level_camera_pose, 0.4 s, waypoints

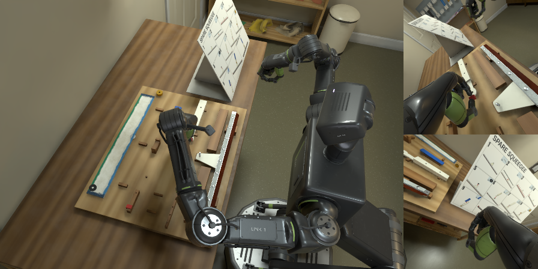R 290 855 924, 0 100 -1, -89 0 46, 0, tips 16 40 105, 19 51 107, 7 44 68, -10 41 61, -22 41 55. L -9 874 649, 1 100 -5, -27 -4 -96, 2, tips 17 -33 107, 19 -56 108, 6 -45 65, -10 -42 57, -22 -42 52. Base. Camera 945, 3 79 61, 100 -4 0
R572714481500600499411500546000t500500500i500500500m500500500r500500500l500500500 L498718412501600495473496404002t500500500i500500500m500500500r500500500l500500500 B500500500

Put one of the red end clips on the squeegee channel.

R573714481500600499411500546000t501501500i500499499 L522718439503600494473495404000t501496498i501504498l501501501
